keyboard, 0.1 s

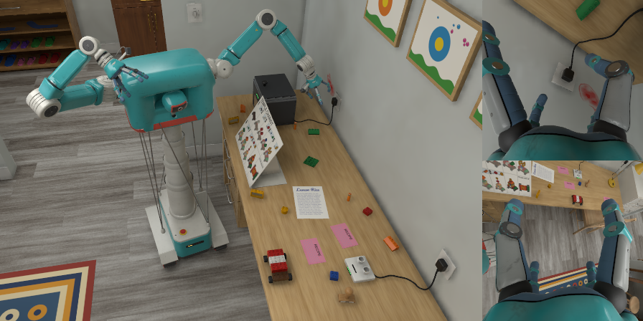R -405 803 1322, 70 66 -26, -48 16 -87, 126, tips 0 -73 123, 72 0 123, 0 72 123, -72 0 123. L 435 1142 1830, 49 87 8, -87 48 7, 82, tips 0 49 123, 96 0 109, 0 -47 123, -93 0 112. Base. Camera 1412, 1 67 75, 100 -1 0

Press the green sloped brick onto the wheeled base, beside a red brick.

L> f26 j3 x5 thumb 0 7 1 index 3 0 -2 middle 0 -10 1
